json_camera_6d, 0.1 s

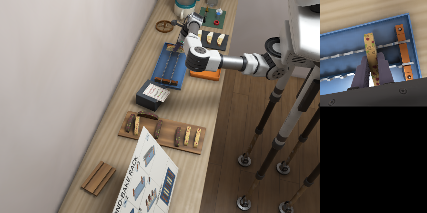R 88 -327 1791, -40 49 77, 25 -75 61, 16. Base. Camera 2107, 2 -63 -77
{"arm": {"position": [0.088, -0.327, 1.791], "rotation": [-0.882, -0.437, -0.178, 0.249, -0.751, 0.611], "gripper": 0.016}, "base": [0.000, 0.000, 0.000]}

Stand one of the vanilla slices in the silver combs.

{"arm": {"position": [0.088, -0.317, 1.804], "rotation": [-0.882, -0.437, -0.178, 0.249, -0.752, 0.611], "gripper": 0.013}, "base": [0.000, 0.000, 0.000]}
